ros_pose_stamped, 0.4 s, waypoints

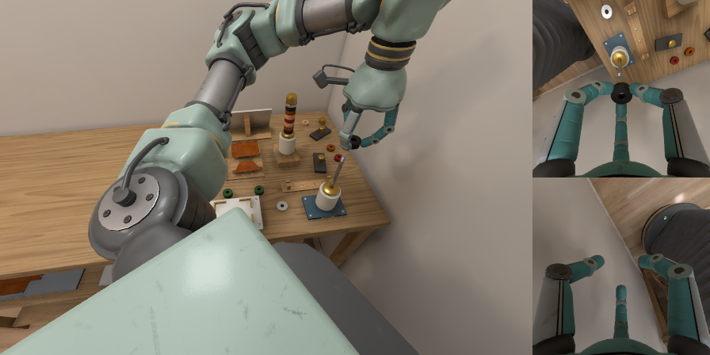R 124 -491 114, 0 0 -100, 0 100 0, 56, tips 0 -36 147, 31 18 147, -31 18 147. L 414 204 271, 3 -1 -100, 42 91 0, 26, tips 0 22 146, 18 -10 147, -18 -10 146. Base. Head 52 51. Camera 70 59 544, 39 50 -77, 79 -61 0
right_pose: {position: {x: 0.1242, y: -0.4905, z: 0.1144}, orientation: {x: 0.000, y: -1.000, z: 0.001, w: 0.001}}
right_gripper: {position: 0.0559}
right_thumb: {thumb_x: 0.0000, thumb_y: -0.0360, thumb_z: 0.1465}
right_index: {index_x: 0.0312, index_y: 0.0179, index_z: 0.1466}
right_middle: {middle_x: -0.0312, middle_y: 0.0179, middle_z: 0.1466}
left_pose: {position: {x: 0.4143, y: 0.2039, z: 0.2708}, orientation: {x: 0.217, y: 0.976, z: -0.003, w: 0.017}}
left_gripper: {position: 0.0260}
left_thumb: {thumb_x: 0.0000, thumb_y: 0.0217, thumb_z: 0.1460}
left_index: {index_x: 0.0185, index_y: -0.0100, index_z: 0.1466}
left_middle: {middle_x: -0.0176, middle_y: -0.0102, middle_z: 0.1460}
base: {forward: 0.0000, left: 0.0000, turn_left: 0.000}
head: {pan: 0.909, tilt: 0.884}

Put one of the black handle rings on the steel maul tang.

right_pose: {position: {x: 0.1244, y: -0.4905, z: 0.1144}, orientation: {x: 0.000, y: -1.000, z: 0.001, w: 0.000}}
right_gripper: {position: 0.0555}
right_thumb: {thumb_x: 0.0000, thumb_y: -0.0356, thumb_z: 0.1467}
right_index: {index_x: 0.0316, index_y: 0.0176, index_z: 0.1468}
right_middle: {middle_x: -0.0316, middle_y: 0.0176, middle_z: 0.1467}
left_pose: {position: {x: 0.4093, y: 0.2069, z: 0.1864}, orientation: {x: 0.217, y: 0.976, z: 0.005, w: 0.011}}
left_gripper: {position: 0.0112}
left_thumb: {thumb_x: 0.0000, thumb_y: 0.0086, thumb_z: 0.1408}
left_index: {index_x: 0.0020, index_y: 0.0014, index_z: 0.1380}
left_middle: {middle_x: -0.0016, middle_y: -0.0012, middle_z: 0.1380}
